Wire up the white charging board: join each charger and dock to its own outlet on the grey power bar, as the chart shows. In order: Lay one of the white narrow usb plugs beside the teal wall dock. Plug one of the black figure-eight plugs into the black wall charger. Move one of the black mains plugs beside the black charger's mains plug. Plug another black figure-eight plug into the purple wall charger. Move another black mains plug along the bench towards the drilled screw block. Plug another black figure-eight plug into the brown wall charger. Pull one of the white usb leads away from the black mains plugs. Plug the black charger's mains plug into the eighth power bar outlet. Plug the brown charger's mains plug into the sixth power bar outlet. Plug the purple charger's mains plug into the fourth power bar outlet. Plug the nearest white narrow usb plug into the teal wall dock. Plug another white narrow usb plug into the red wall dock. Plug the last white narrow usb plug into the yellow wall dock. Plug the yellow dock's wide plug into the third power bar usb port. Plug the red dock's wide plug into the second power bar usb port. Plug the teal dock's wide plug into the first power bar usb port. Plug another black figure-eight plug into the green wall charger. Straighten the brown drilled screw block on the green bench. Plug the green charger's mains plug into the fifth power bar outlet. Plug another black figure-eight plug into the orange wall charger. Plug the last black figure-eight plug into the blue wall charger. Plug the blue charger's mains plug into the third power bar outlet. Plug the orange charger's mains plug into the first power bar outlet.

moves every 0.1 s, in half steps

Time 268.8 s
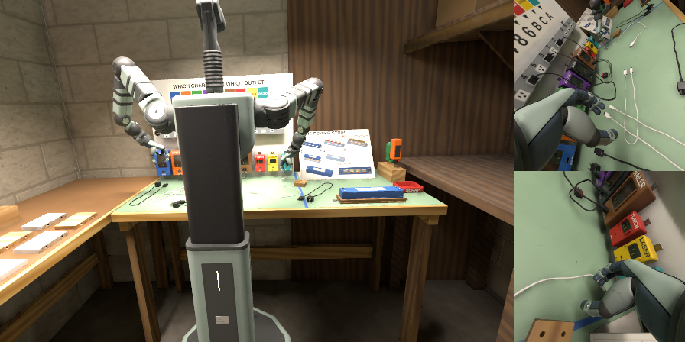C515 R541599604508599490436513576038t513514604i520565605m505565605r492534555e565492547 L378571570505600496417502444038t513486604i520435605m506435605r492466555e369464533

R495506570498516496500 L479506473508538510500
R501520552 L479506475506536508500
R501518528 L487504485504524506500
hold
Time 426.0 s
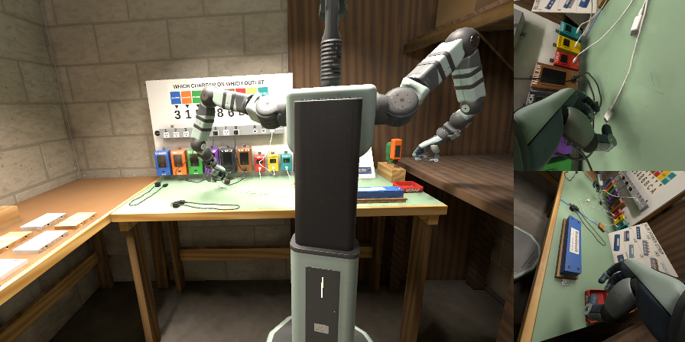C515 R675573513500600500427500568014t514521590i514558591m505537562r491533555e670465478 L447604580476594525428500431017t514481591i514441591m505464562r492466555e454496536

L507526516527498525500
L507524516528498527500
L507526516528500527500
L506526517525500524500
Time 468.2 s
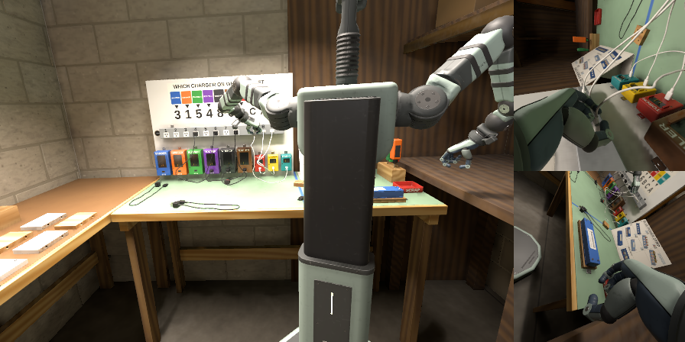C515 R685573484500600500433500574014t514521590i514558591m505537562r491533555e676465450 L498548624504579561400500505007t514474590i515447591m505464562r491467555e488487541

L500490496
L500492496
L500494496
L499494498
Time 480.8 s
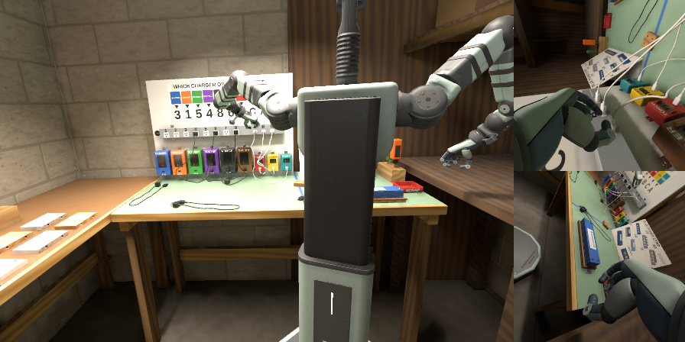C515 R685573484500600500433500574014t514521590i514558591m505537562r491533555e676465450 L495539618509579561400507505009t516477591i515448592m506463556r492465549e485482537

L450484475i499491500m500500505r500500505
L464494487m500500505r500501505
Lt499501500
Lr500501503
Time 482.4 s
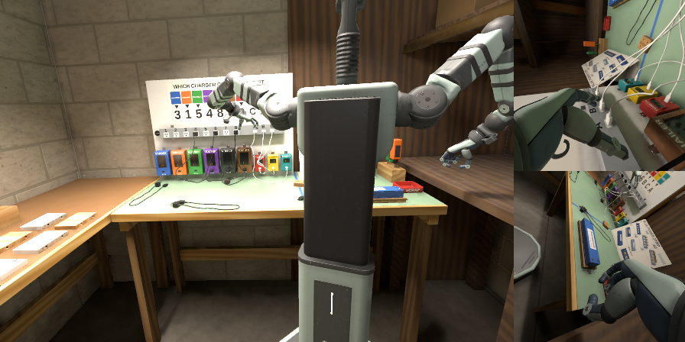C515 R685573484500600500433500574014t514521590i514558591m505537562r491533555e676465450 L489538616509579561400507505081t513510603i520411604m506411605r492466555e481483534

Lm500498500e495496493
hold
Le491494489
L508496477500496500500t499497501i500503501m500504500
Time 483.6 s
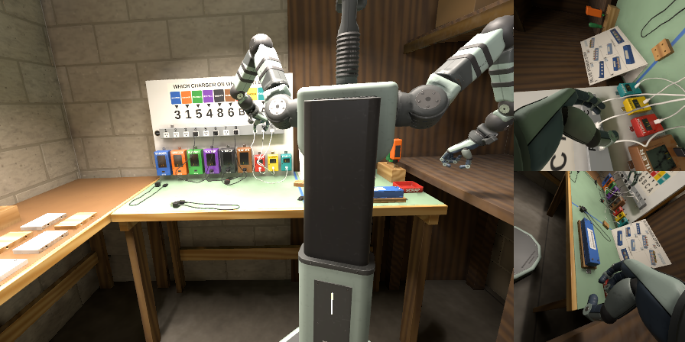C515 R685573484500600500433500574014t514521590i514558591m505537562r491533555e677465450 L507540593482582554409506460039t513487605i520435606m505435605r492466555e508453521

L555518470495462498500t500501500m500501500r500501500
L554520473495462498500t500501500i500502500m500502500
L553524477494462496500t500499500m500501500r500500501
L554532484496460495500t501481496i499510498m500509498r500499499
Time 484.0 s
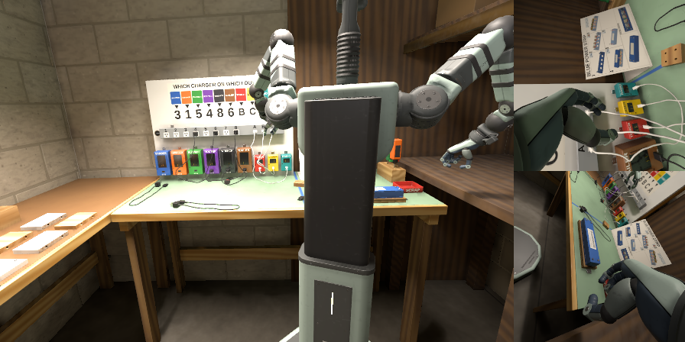C515 R685573484500600500433500574014t514521590i514558591m505537562r491533555e677465450 L518545588470585544424506436035t513484604i520437606m505437605r492467556e528450520

L554540490496460495500t500499500i500501500m500501500r500499500
L553546497494460496500t500502501e615532499
L552552504494460496500e602540500
L550560511497460497500e585546505
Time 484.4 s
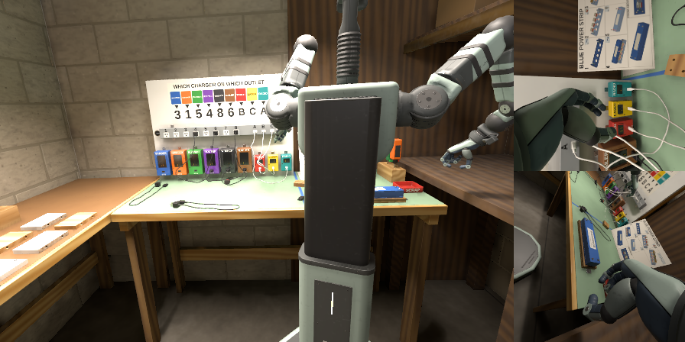C515 R685573484500600500433500574014t514521590i514558591m505537562r491533555e677465450 L529555588461587531445505417032t513483605i520438606m505438605r492466555e550456519

L547568515498460494500t500501500e567552515
L546566511498460494500e552550519
L539560499498460494500e536542519
L535552485500460494500e527534517
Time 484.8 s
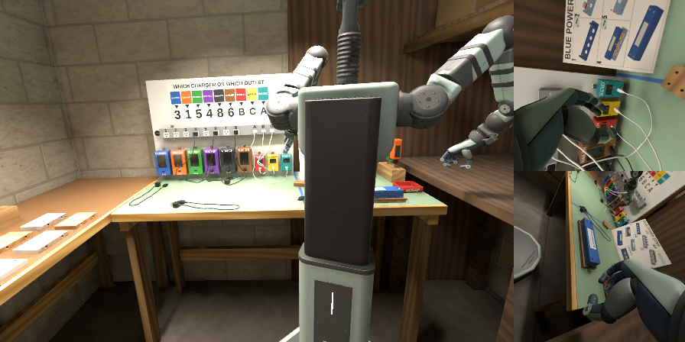C515 R685573484500600500433500574014t514521590i514558591m505537562r491533555e676465450 L538569588457589517470504405033t513483605i520438606m505438605r492466555e561465523

L530546472500460494500e516528517
L526540463498460496500e510526518
L523536456498460496500e504524520
L521532452500460494500e500522520
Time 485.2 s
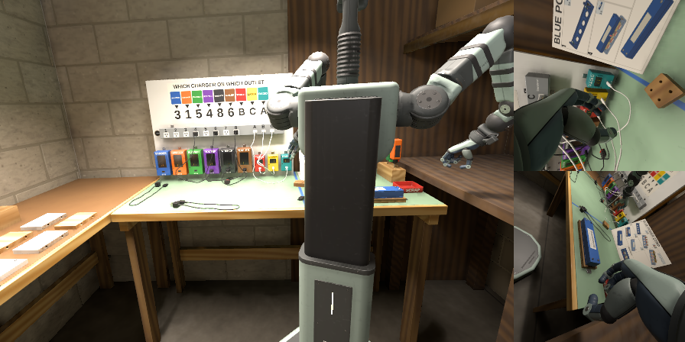C515 R685573484500600500433500574014t514521590i514558591m505537562r491533555e676465450 L544577580457590504498504400033t513483605i520438606m505438605r492466555e564470526

L519530447500460494500e499522522
L519528442500460494500e495524524
L517526437500462494500e494526526
L515524433500462496500e500526520
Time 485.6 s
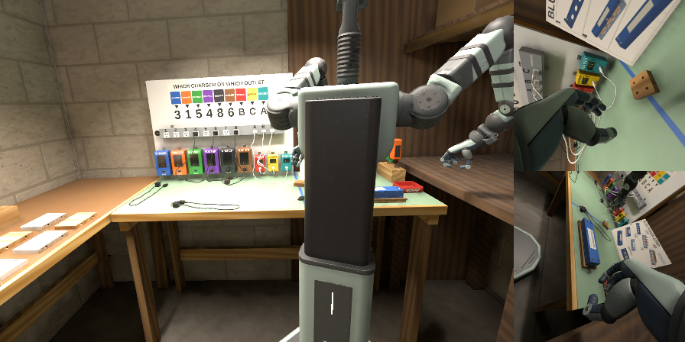C515 R685573484500600500433500574014t514521590i514558591m505537562r491533555e676465450 L549583568462592493526504403033t513483605i520438606m505438605r492466555e563474531

L514522431500460496500
L516524430500460494500e514526507
L515524428500462494500e505530517
L513526429500462496500e507532517
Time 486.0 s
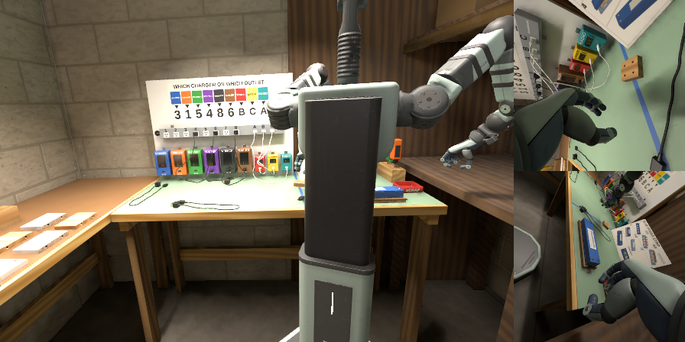C515 R685573484500600500433500574014t514521590i514558591m505537562r491533555e676465450 L553588553469594484552502415033t513483605i520438606m505438605r492466555e564479533

L512530430500460496500
L513534427500460496500
L512540425502462495500
L511548434502466495500e511556517
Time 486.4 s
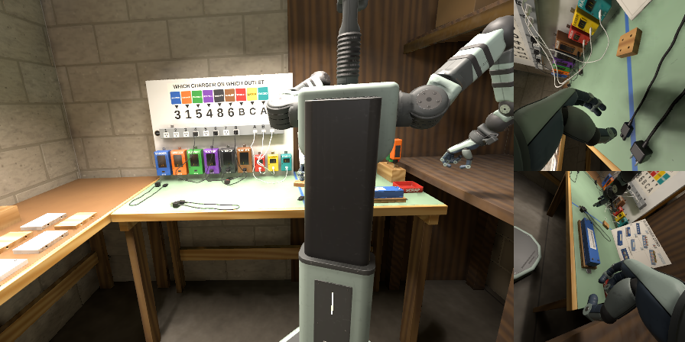C515 R685573484500600500433500574014t514521590i514558591m505537562r491533555e676465450 L556594540476595478571501430033t513483605i520438606m505438605r492466555e568487535

L507556449500474496500e504568524
L499546468501484497500e503558518
L496524486
hold
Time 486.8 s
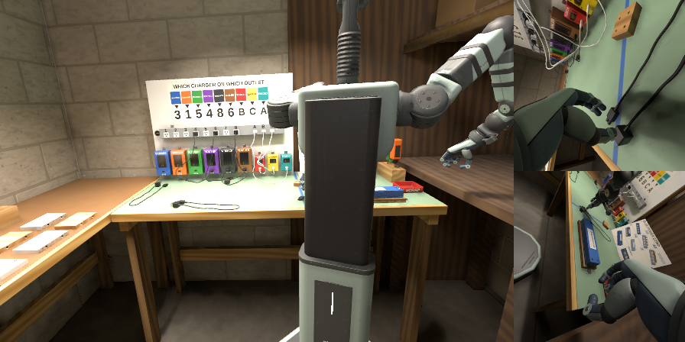C515 R685573484500600500433500574014t514521590i514558591m505537562r491533555e676465450 L557603532481595476580501440033t513483605i520438606m505438605r492466555e568497538

hold
hold
hold
hold
L494500502
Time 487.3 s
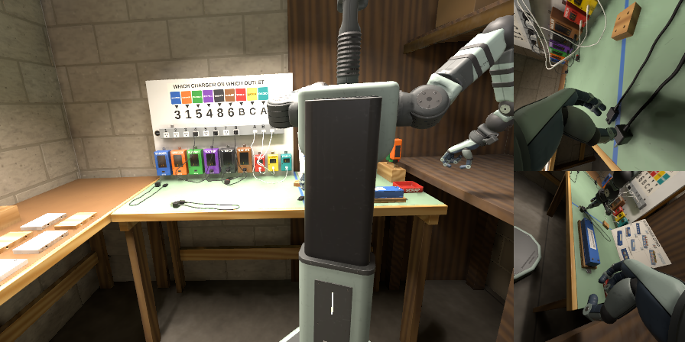C515 R685573484500600500433500574014t514521590i514558591m505537562r491533555e677465450 L557603532481595476580501440033t513483605i520438606m505438605r492466555e568497538

L494500502
hold
hold
L481508501498502501500
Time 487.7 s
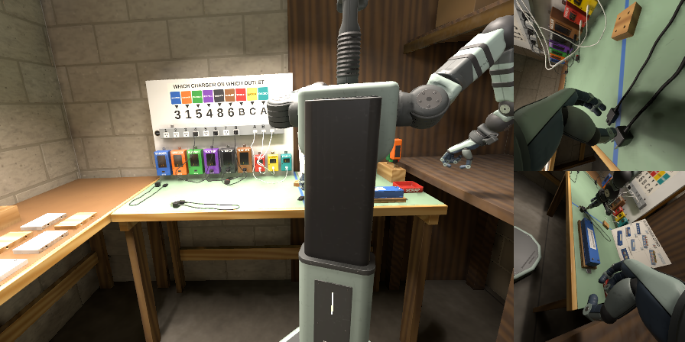C515 R685573484500600500433500574014t514521590i514558591m505537562r491533555e677465450 L557603533481595476580501440033t513483605i520438606m505438605r492466555e568497538

L464518507498504501500
L456524508498504501500
L457524507498504501500
L473528503
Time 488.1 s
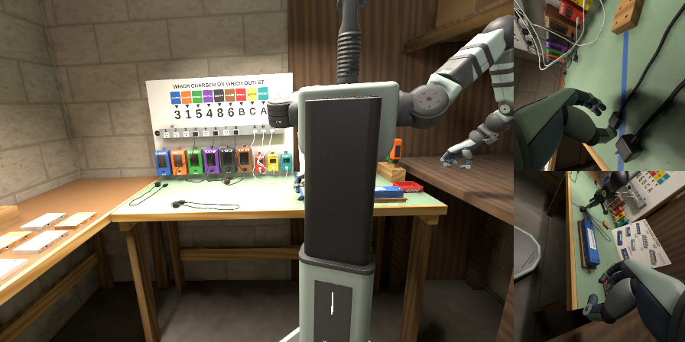C515 R685573484500600500433500574014t514521590i514558591m505537562r491533555e677465450 L549607534480595475578500437033t513483605i520438606m505438605r492466555e566501541

L489532500
L501526497
L504518494
L502508495
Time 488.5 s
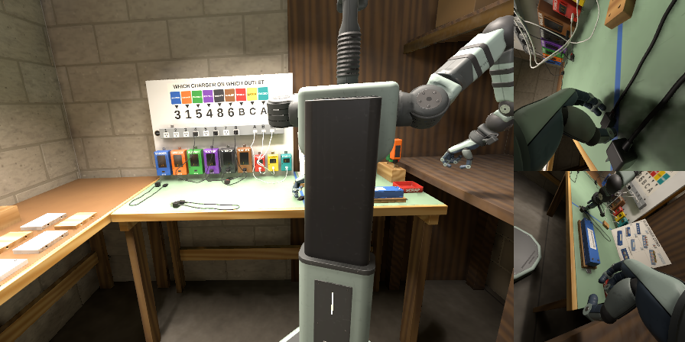C515 R685573484500600500433500574014t514521590i514558591m505537562r491533555e677465450 L549613534479595475578501437033t513483605i520438605m505438605r492466555e567506541

hold
L498504496
hold
Lt500497500i500502500m500502500
Lt500494500i500506500m500505500
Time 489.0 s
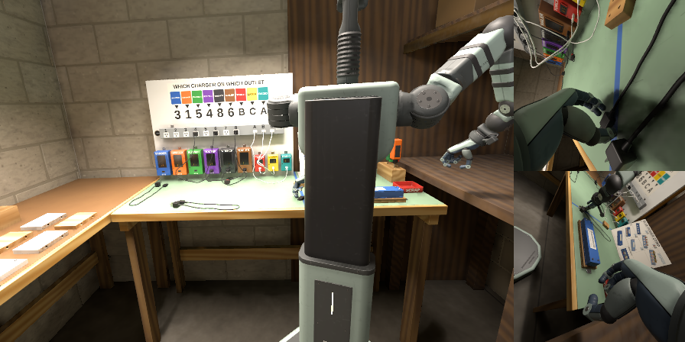C515 R685573484500600500433500574014t514521590i514558591m505537562r491533555e677465450 L549613534479595476578501437032t513483605i520437605m505438605r492466555e567506541

Li500509500m500508500
Lt500495500i500511500m500505500
Lt500495500i500507499m500505500
Li500507499m500504500
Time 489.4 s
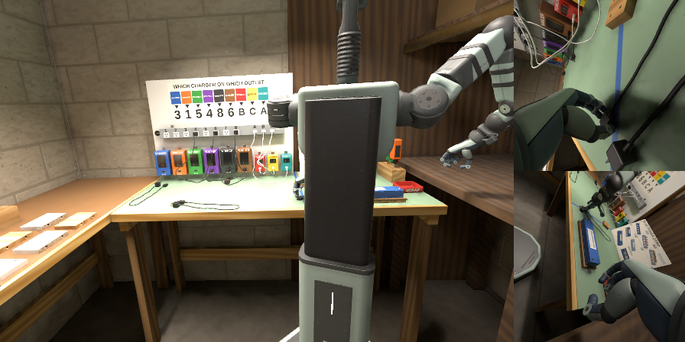C515 R685573484500600500433500574014t514521590i514558591m505537562r491533555e677465450 L548612534479595476578501437021t513477605i520442606m505445605r492466555e567506541

Lt500493498i500506498m500504499
Lt502478491i499513496m499511495r500500498
L498502496t504466482i498519493m499517491
L488486507t504469484i498517493r500500498
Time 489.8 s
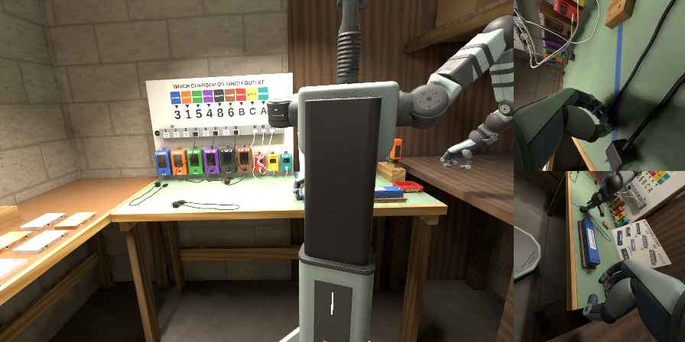C515 R685573484500600500433500574014t514521590i514558591m505537562r491533555e677465450 L549613534479595475578501437015t513474604i520446605m505446605r492466554e567506541

L471468519i498518493m499517491r500500498
L439456530t503473488i497516495m499516493r500500498
L414460532t502480493i498511497m499512495r500500498
L395474529t502481493i498510497m499511495r500500498
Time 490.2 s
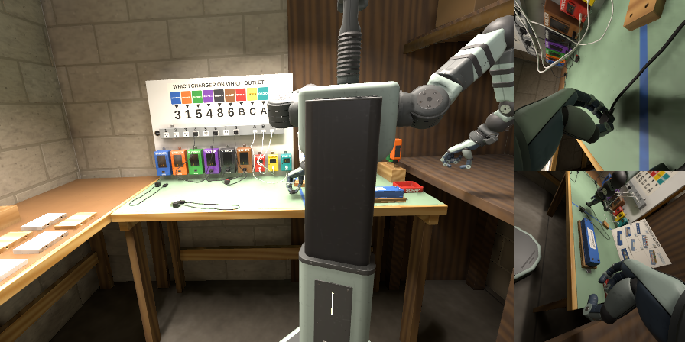C515 R685573484500600500433500574014t514521590i514558591m505537562r491533555e676465450 L538605539480595475578500437015t513474604i520446605m506446605r492466552e558498545

L387484526t501483494i499509497m498510496r500500498e420482532
L383492521500504500500t501485496i499508498m499508497r500500498e417490531
L381494518500508500500t501486496i499507498r500499498e417496524
L382496513500510500500r500499498e415498519
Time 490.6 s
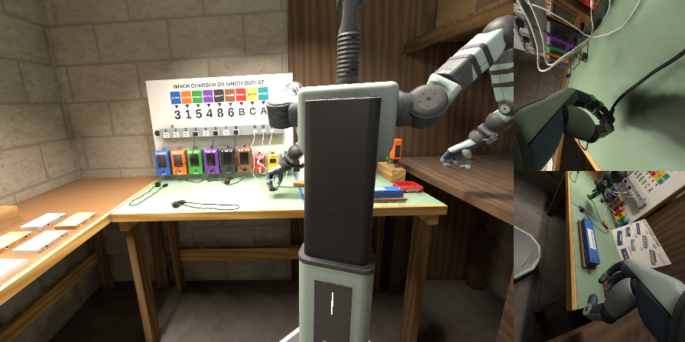C515 R685573484500600500433500574014t514521590i514558591m505537562r491533555e677465450 L515603544479595475576500435016t513475604i520447605m505447605r492465549e541495551

L383498510500512500500t502483495r500499498
L382496509501518502500t502482493i498508497m499509496
L381496507501522502500t502479492i498509497m499510495r500499499
L386494503500530500500
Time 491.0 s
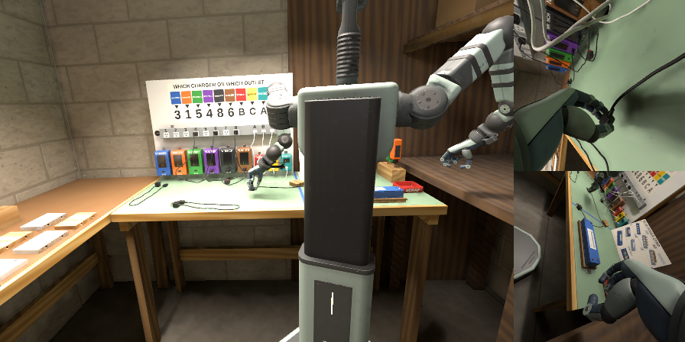C515 R685573484500600500433500574014t514521590i514558591m505537562r491533555e676465450 L491603546476594477568500427016t513475604i520446605m505447605r492464547e522494553

L393492499502536499500t503477491i499512497m500512495
L410490497502538499500t503474489i499513495m500513494
L427490496500536500500
L439488495500536500500t503476491i498512496m499512495
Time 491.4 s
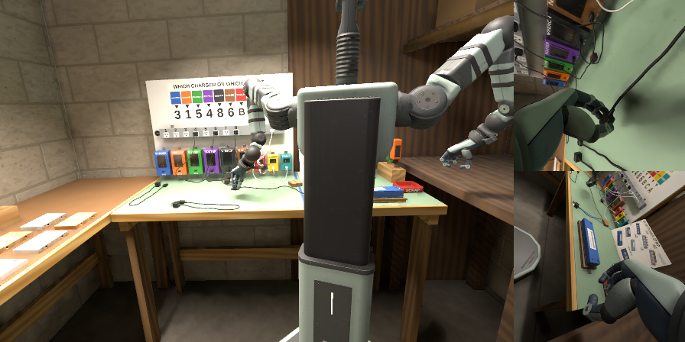C515 R685573484500600500433500574014t514521590i514558591m505537562r491533555e676465450 L473601547472595483550500414015t513475604i520447605m505447605r492464547e496488546

L448488494500536500500t503478491i498511497
L452488494500536500500t502483495i498508498m499509497e425482445
L453486496500538500500t502482494m500509496e433496450
L454486493502542499500i498509497e448508463
